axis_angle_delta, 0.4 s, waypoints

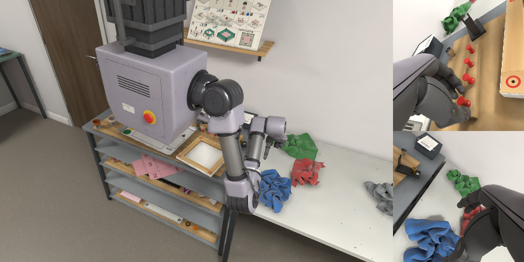R 381 -329 253, -8 0 -100, 100 0 -8, 96, tips 15 -12 123, 26 106 124, 5 106 125, -11 40 66, -27 38 59. L 589 147 39, 12 -1 -99, -58 81 -8, 23, tips 16 -27 125, 22 -65 125, 5 -65 125, -11 -40 66, -27 -38 60. Base. Camera -526 -490 1019, 67 42 -61, 54 -84 2

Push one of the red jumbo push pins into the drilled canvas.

right position: -0.1 0.0 0.0; thumb: 0.0 0.0 0.0; index: 0.0 0.0 0.0; middle: 0.0 0.0 0.0; ring: 0.0 -0.1 -0.1; little: 0.0 0.0 0.0
left position: -0.3 0.0 -0.3; rotation: -0.47 0.88 -0.04 0.2; gripper: 1.4; thumb: 0.0 -0.5 0.0; index: 0.0 0.4 0.0; middle: 0.0 0.4 0.0; ring: 0.0 -0.1 -0.1; little: 0.0 0.0 0.1
base: 0.0 0.0 0.0
